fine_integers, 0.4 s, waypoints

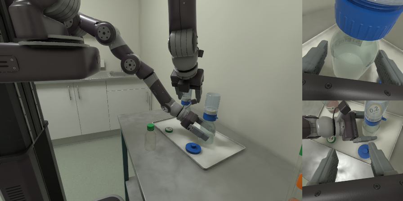R 457 -162 250, 45 38 -80, 64 -77 -1, 58. L 595 -138 53, 59 -68 -44, -76 -65 0, 90. Base. Camera 144 -584 406, 33 88 -33, 94 -35 1
45652,-16164,24989,-26267,-9490,-8602,5816,59543,-13833,5338,21292,-9813,13359,8992,0,0,0

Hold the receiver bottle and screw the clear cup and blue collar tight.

45630,-16145,24996,-26265,-9496,-8605,5816,59713,-13990,5270,21309,-9803,13388,8992,-4,-10,-1
